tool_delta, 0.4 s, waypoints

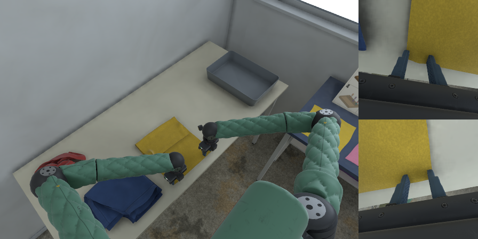R 150 1203 655, 0 100 0, 72 0 69, 36. L -25 1203 490, 0 100 0, 73 0 69, 36. Base. Camera 1219, 0 81 59, 100 1 0

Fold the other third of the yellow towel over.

R500496501500500500486 L500503501500500500487 B500500500
